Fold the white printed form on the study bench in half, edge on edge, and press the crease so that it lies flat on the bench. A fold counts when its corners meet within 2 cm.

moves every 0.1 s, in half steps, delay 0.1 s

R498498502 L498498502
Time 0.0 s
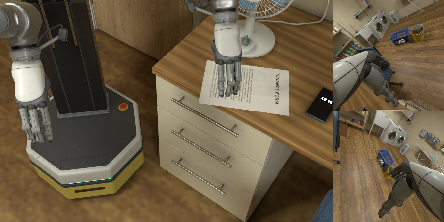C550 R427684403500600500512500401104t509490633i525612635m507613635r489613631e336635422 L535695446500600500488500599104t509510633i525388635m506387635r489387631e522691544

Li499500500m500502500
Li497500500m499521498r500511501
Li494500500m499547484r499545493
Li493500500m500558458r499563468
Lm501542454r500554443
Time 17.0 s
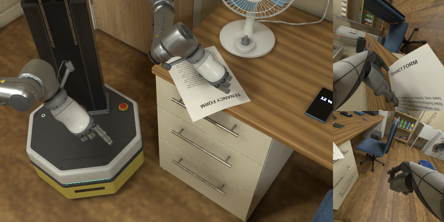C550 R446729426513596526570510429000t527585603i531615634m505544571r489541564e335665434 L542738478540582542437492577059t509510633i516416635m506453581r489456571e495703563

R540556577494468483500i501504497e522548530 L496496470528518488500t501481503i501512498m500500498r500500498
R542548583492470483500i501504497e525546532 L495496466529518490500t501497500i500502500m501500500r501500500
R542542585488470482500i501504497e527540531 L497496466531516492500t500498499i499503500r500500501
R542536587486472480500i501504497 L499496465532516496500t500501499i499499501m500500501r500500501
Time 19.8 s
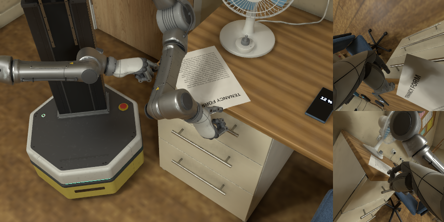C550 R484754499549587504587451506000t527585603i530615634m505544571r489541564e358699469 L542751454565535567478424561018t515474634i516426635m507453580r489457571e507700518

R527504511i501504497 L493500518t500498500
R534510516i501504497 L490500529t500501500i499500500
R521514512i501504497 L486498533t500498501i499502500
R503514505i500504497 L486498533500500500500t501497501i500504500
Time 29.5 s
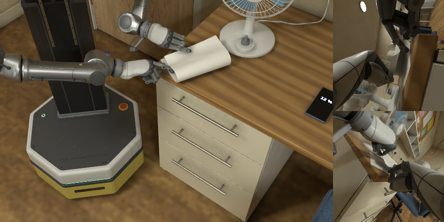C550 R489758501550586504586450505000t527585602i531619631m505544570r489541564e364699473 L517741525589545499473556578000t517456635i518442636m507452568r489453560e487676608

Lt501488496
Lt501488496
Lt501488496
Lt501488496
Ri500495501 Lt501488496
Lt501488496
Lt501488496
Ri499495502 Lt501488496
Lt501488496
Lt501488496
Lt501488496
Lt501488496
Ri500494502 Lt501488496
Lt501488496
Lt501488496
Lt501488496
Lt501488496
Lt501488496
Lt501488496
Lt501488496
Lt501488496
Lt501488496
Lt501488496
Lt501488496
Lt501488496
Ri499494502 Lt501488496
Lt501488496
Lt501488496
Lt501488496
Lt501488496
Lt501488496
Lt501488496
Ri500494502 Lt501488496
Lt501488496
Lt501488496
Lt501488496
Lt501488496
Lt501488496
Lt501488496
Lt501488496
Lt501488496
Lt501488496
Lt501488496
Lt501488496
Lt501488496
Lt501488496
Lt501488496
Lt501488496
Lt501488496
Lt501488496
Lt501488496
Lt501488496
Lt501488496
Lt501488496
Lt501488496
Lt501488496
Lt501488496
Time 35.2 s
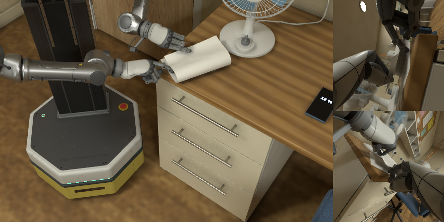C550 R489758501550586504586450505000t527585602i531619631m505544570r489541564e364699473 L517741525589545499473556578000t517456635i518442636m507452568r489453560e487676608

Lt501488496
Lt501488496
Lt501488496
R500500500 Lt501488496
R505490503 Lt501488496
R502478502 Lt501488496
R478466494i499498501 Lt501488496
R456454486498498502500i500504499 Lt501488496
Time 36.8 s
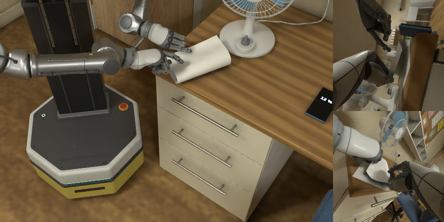C550 R498743496543590506589457517000t527585602i531619631m505544570r489541564e379682456 L517741524589545499473556578000t517456635i518442636m507452568r489453560e488677608

R502546500 Lt501488496
R500536502 Lt501488496
R498532502 Lt501488496
R498528502 Lt501489496
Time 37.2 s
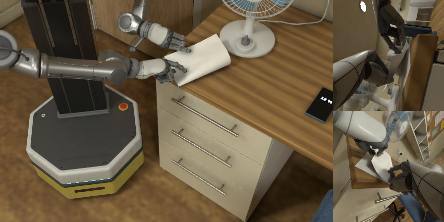C550 R500754496543590506588457517000t527585602i531619631m505544570r489541564e385681459 L517741525589545499473556578000t517456635i518442636m507452568r489453560e487677609

R496516501 Lt500495498i501506498m500500503r500502503
Lt499504499i500496499m500501506r500501505
Lt498510499i499490499m500501511r500503508
Ri500496501 Lt498511500i499489499m500501509r500501506
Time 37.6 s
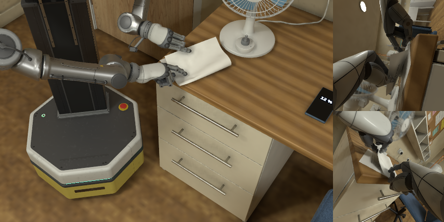C550 R500757496543590506588456517000t527585602i531621630m505544570r489541564e386681460 L517741525589545499473556578000t517457634i518442636m507452571r489455563e487677608

Li499492500r500501505
Ri500495502 Lt499503500i499497500m500500502r500501504
hold
R498500500i500495502 L496498503
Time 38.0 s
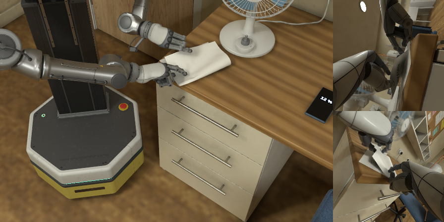C550 R500757496543590506588456517000t527585602i531621630m505544570r489541564e386682460 L517741525589545499473556578008t516467634i517432635m507453580r489456570e487677608

Ri500494502 L494498511
L492498520
L489498527
Ri499494502 L488494529
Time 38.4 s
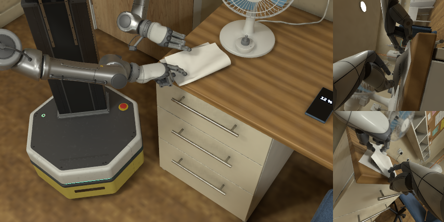C550 R500757496544590506588456517000t527585602i531620630m505544570r489541564e386682460 L516741527589545499473556578008t516467634i516432635m507453580r489457572e487675610

Ri499493502 L488486533
Ri499493503 L488480531
L491486518
L497494507
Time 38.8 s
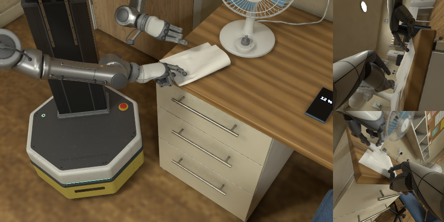C550 R500757496544590506588456517000t527585602i531620630m505544570r489541564e386682460 L514738533589545498473556578008t516467634i516432635m507453580r489457572e486671614

hold
Ri500493502
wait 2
L498500500
hold
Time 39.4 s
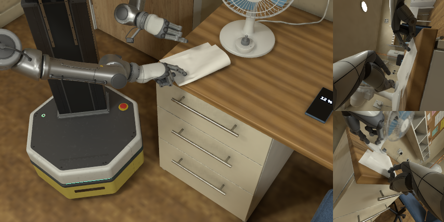C550 R500757496544590507588456517000t527585602i531619631m505544570r489541564e385682460 L514738534589545499473556578008t516467634i516432635m507453580r489457572e486670614

Ri500493502
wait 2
R496502501i499493503
R493502506
R490502510i499492503
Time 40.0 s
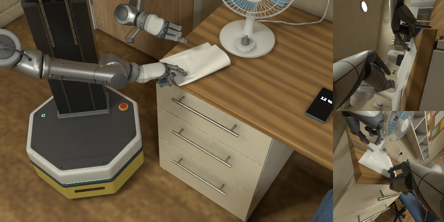C550 R500757496544590506588456517000t527585602i531619631m505544570r489541564e385682461 L514738534589545499473556578008t516467634i516432635m507453580r489457572e486670614

R491502514
R491502514
Ri501492502
hold
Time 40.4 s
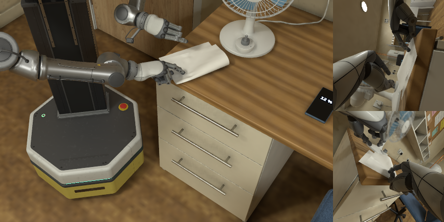C550 R498757498544590506588456517000t527585602i530619631m505544570r489541564e383684462 L514738534589545499473556578008t516467634i516432635m507453580r489457572e486670614

hold
Ri501493502 L513490483503502514500t500497500i500502500
L525482464506502529500t501495500i501503500
Ri501493503 L531484451507504533500i501504500
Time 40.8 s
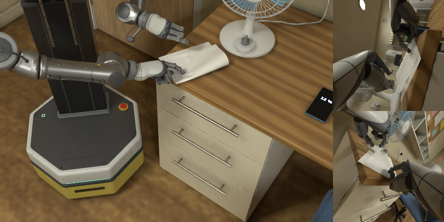C550 R498757498544590506588456517000t527585602i531618631m505544570r489541564e382684462 L516737531586552499469553579006t516466634i517433635m507453580r489457572e487669614

Ri501493503 L533488442507506533500t500496500i500504500
L535492430507504533500t501497500i500503500e558494476
Ri501494502 L535494421507504533500t500497500i500504500
R498504502 L531500422505504525500t500497500i500504500
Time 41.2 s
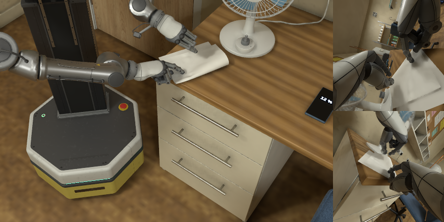C550 R498757498544589507588455517000t527585602i531618632m505544570r489541564e382684462 L523736517570572500460539583000t517460634i517437635m507453580r489457572e498666612

Ri501494502 L522506428502504518500t500497500i500504500
L513518446500502512500t501496500i501504500
L510528467i501504500e516526468
L503532485500500502500
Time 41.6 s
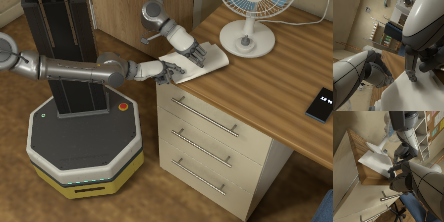C550 R498757498544589507588455517000t527585602i531618631m505544570r489541564e382685462 L527740503560580501457531585000t517457634i518442636m507453580r489457572e505671603

R498502502 L499530496t500496499i500505499m500500499r500500499
R503492504 L498518500t501491497i501509497m500500496r500500497
R505480503i501494501 Lt501491497
R498470490 Lt501491497m500500496r500500497
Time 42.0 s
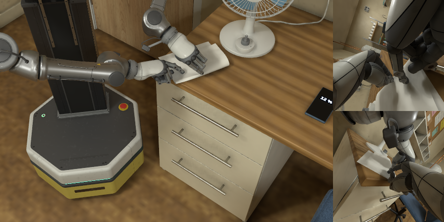C550 R499756498544590506588456517000t527585602i532614633m505544570r489541564e382685462 L528745502559580501457531585000t518456634i518444636m507453578r489457570e506675600

R489466474i499503499 L498498502t501492497m500500497r500500497
R479476459i499506499 Lt501492497m500500497r500500497
R475486456i499506499 Lt501492497m500500497r500500497
R482494471 Lt501492498m500500497r500500497
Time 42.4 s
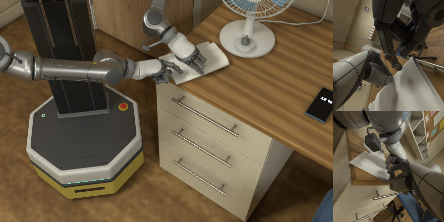C550 R496750492543590506588457517000t527585602i531617632m505544570r489541564e380680455 L528745502559580501457531585000t518455634i518444636m507453574r489457566e506675600

Lt501492498m500500497r500499497
Lt501492498m500500497r500499497
Lt501491497i502508497m500499497
Lt501491497r500499498
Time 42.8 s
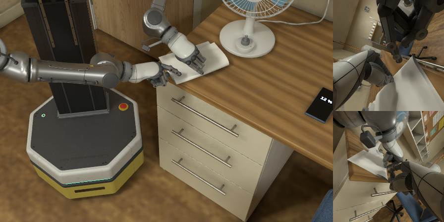C550 R495750489543590506588457517000t527585602i531619631m505544570r489541564e379678452 L528745502559581501457531585000t518455634i518444636m507453570r489456563e506675600

Lt501491497m500499498
L495498505t501492497i501509497r500499499
L494500511t501492497r500498499
L495500513t501492497
L494500511t501492498
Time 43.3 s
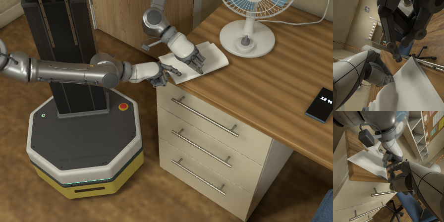C550 R495750489543590506588457517000t527585602i531619631m505544570r489541564e379678452 L527745503559581501457531585000t518455634i518443636m507452567r489454561e505674601

L495500507t501492498
Lt501492497
Lt501491497
Lt501491497
R498498500 Lt501491497
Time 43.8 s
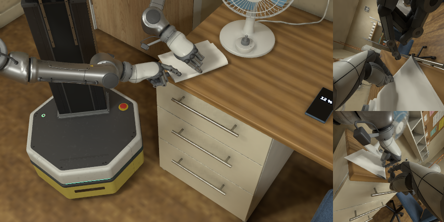C550 R495750489543590506588457517000t527585602i531619631m505544570r489541564e379678452 L527746505559580501457531585000t518455634i518444636m507452567r489453560e505674602

R497496495 L503498495t501491497
R496494489 L510498488t501491497
R495494485 L513498483t501491497
R495494487 L513498485t501491497
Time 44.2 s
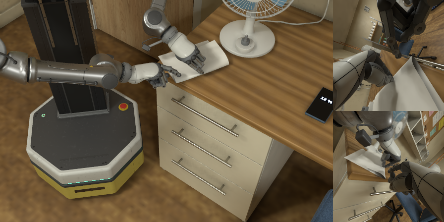C550 R495749487543590506588457517000t527585602i531619631m505544570r489541564e379677451 L528746503559580501457531585000t518455634i518444636m507452567r489453560e505674601

R496496493 L511498485t501491497
L509494486t501491497
L505478493t501491497e515490495
L497462505496502501500t501491497
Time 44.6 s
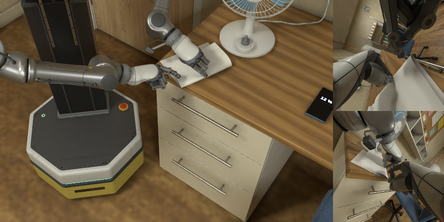C550 R494749486543590506588457517000t527585602i531619631m505544570r489541564e379675450 L531745499559581501456531585000t518455634i518444636m507452567r489453560e507676598

L484456534486508503500t501491497
R499496506 L469460559476516505500t501491497
R503492526 L462474571473520506500t501491497e495414564
R510488547 L456492572471520506500t501491497e500422549
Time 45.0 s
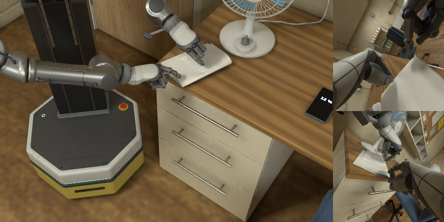C550 R494749487543590506588457517000t527585602i531619631m505544570r489541564e379675450 L527737507557581487462540584000t518455634i518443636m507452567r489453560e507664607

R510490557 L453502569471520506500t500495498i500506498e504436532
R508496558 L451508567471520508500t500497499i500504499m500500502r500501502
R501504557 L447514568477516507500m500501504r500501503
R499508557 L447518568485512505500m500501504r500502504
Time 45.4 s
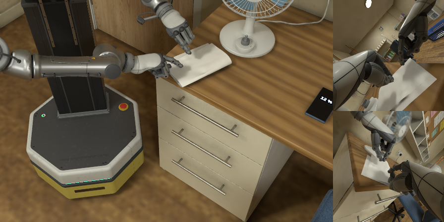C550 R497748499543590506588457517000t527585602i531619631m505544570r489541564e378682457 L516737521549578462472556578000t517456634i518443636m507452568r489454561e508650615

R497516556 L455530558m500501504
R494520550 L468538541
R496514529 L482528522t501496498r500500501
R498504511
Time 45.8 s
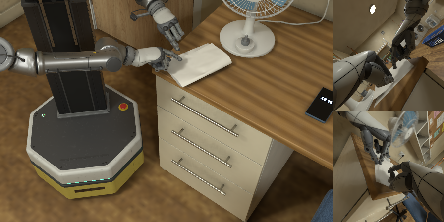C550 R496752510543590506588457517000t527585602i531619631m505544570r489541564e377691466 L508743531547577456474559576000t517456634i518443636m507453573r489455564e505650617

L498500500500500500500
hold
R498500498 L498500498i501503499
R497510496 L498508488
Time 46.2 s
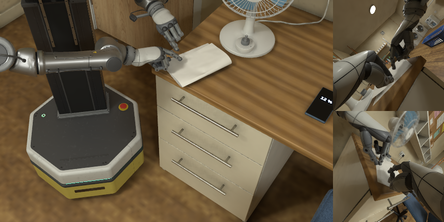C550 R496752510543590506588457517000t527585602i531619631m505544570r489541564e377691468 L508744531546577456474559576000t517456634i518444636m507453573r489455565e504651616

R499520494 L498516478t501496499
R499522494 L496518482
R500518498 L496516493
R496510503 L498510500
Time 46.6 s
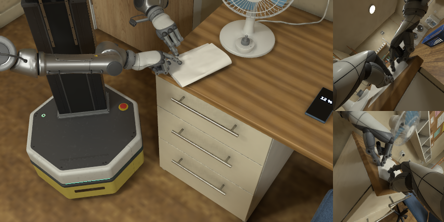C550 R496756509543590506588457517000t527585602i531619631m505544570r489541564e378691468 L508747528547577456474559576000t518455634i518443636m507453573r489455565e504655615

R493504507 L498506500t501495498i501509497
R493502507i500499500 Lt501495498i501511496m500499498r500499498
R495502507 Lm500500497r500499497
Ri500498500 Lt501495499m500500497
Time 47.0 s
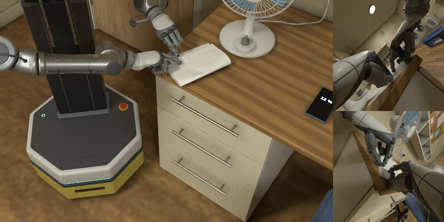C550 R496757511543590506588456517000t527586601i531620631m505544570r489541564e378692469 L508748528547577456474559576000t518453633i518442636m507452572r489455564e503656615

Lm500500497r500499497
Ri500498500 Lt500494499i502511496m500499498
Rt500498502 Lt500494498m500499498
Ri500498501 L498502498t500494498
L498494500t500498499i501507497m500500502r500501502
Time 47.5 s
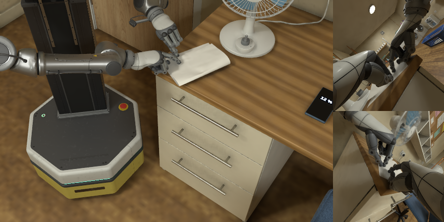C550 R495757511543590506588456517000t527586601i531619630m505544570r489541564e377692470 L507748528547577456474559576000t518452633i518441636m507452569r489453560e503656615

Ri500498501 L495484507t499502501i500503499m500503505r500501506
Rt499498502 L485482526t499507501i500496500m500501510r500503510
L476490542t498510501i499492500
Rt499498503 L479502537t498512500i499489500m500499506r500501505
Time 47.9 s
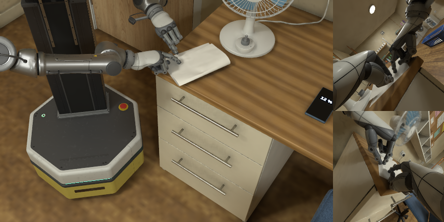C550 R496757511543590506588456517000t527586601i531619631m505544570r489541564e377693469 L506745531546577457474559576000t517456634i518441636m507454573r489455566e503653616

L488512523t500501500i499500500r500500502
Ri500498501 L496512511t500500499i500501500m499500502
Lt499506501i500499500
L498502498t498514501i500492500
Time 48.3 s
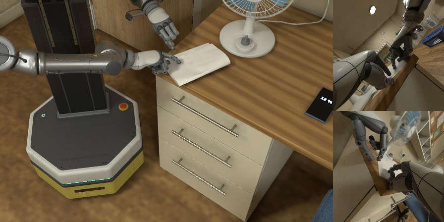C550 R496757511543590506588456517000t527585602i531619631m505544570r489541564e377692470 L503747536547577456474559576000t517459633i517436636m507453580r489456571e501652617

Lt497520501i499489500
Lt496524501i499489500
Lt496524501
Lt499507501
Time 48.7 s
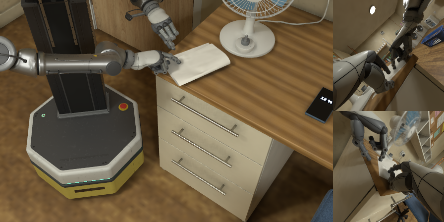C550 R495757511543590506588456517000t527585602i531619631m505544570r489541564e377693470 L503747536546577456474559576018t515474634i517426636m506453580r489456571e501652618

Rt499497502 Lt501496501i500499500
L498498500t501492501
Lt501494500
hold
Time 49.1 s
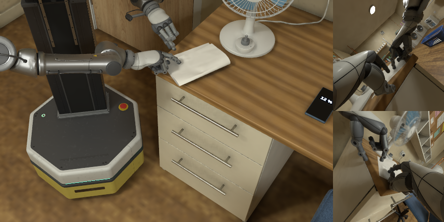C550 R496757511543590506588456517000t527585602i531619631m505544570r489541564e377693470 L503747536546577456474559576024t514479635i516423636m506453580r489456571e501653617

hold
Rt499498503 L495512497t500503500i500497500
Ri501498501 L493524495t500504500i500496500
L495524495
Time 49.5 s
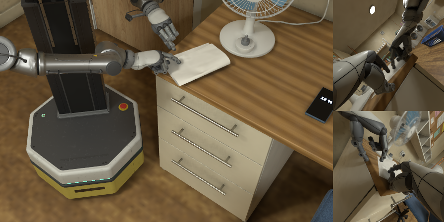C550 R496757511543590506588456517000t527585601i531619631m505544570r489541564e377693470 L503748536546577456474559576022t514476634i517422636m506453580r489456571e501654617

Rt499498503 L497520496
L498514500
R496502501 L498510500
R495502503i500498500
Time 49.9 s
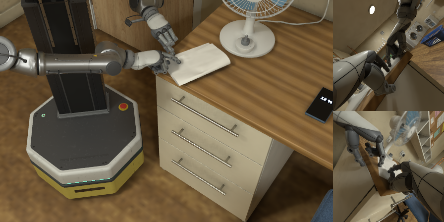C550 R496757511543590506588456517000t527585602i532619631m505544570r489541564e377693470 L502753536547577456474559576027t514480634i517419636m506453580r489456571e500658616

R493502506 L500502500
R493504507
R495504507i499499501
R495502505
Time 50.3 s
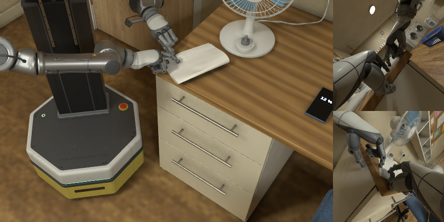C550 R495757512543590506588456517000t527585602i531618631m505544570r489541564e376693470 L502753536547577456474559576028t514480634i516417636m506453580r489456571e500658615

R496502503 Li500503500
Li500503499
hold
Ri501499500 Li500503499
R497504505 Li500504500
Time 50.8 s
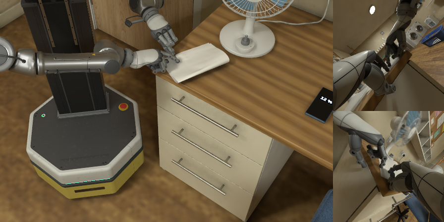C550 R494757513543590506588456517000t527585602i530619631m505544570r489541564e376694471 L502754535547577456474559576028t514480634i516417635m506453580r489456571e500658615

R494504509
R494502509
R493502507i501498500
R495502505t499498502 Li501504500
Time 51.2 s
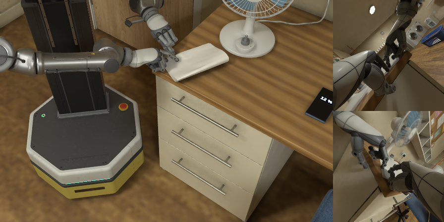C550 R494757514543590506588456517000t527585602i531619631m505544570r489541564e375695472 L502754536547577456474559576028t514480634i516417635m506453580r489456571e500658615

Li501505500
Ri501499501
hold
hold
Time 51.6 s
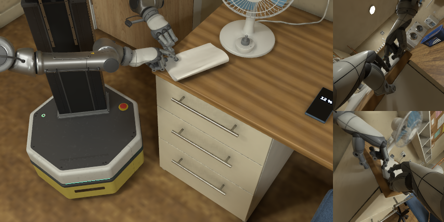C550 R493757515543590506588456517000t527585602i532618631m505544570r489541564e374695472 L502753536547577456474560576028t514480634i516418635m506453580r489456571e500658615

Rt500498501 Li501505500
Ri500499500
hold
Li500506499
L498496500
Ri500500501e497506507 L498492500
L497494505
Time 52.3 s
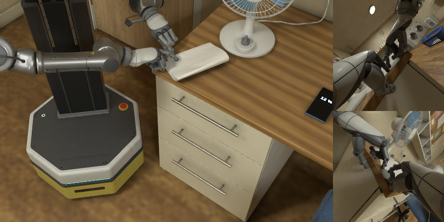C550 R493757515543590506588456517000t527585602i532618631m505544570r489541564e374695472 L502753536547577456474559576027t514480634i516421635m506453580r489456571e500658616

L496498509i500500501
Ri499499500 L495504507i500497501
Rt500499503 L496508503
R496504503 Li500498500
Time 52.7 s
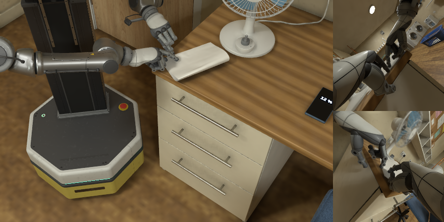C550 R493757515543590506588456517000t527585602i531619631m505544570r489541564e374696473 L502753537547577456474559576027t514480634i516420636m506453580r489456571e500657616

R495504505i500499500
R493502506
R493502506 L500502498
hold
